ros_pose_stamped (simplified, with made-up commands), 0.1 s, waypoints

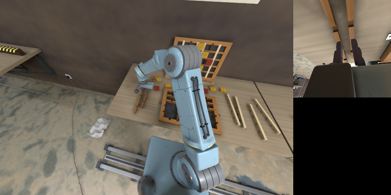R 492 349 64, 1 0 -100, -1 -100 0, 21. Base. Camera 11 202 657, 57 14 -81, 24 -97 0
pose: {position: {x: 0.4925, y: 0.3491, z: 0.0636}, orientation: {x: 1.000, y: -0.005, z: 0.003, w: 0.000}}
gripper: {position: 0.0210}
base: {forward: 0.0000, left: 0.0000, turn_left: 0.000}

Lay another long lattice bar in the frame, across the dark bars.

pose: {position: {x: 0.4914, y: 0.3745, z: 0.0286}, orientation: {x: 1.000, y: -0.010, z: 0.005, w: -0.001}}
base: {forward: 0.0000, left: 0.0003, turn_left: 0.000}
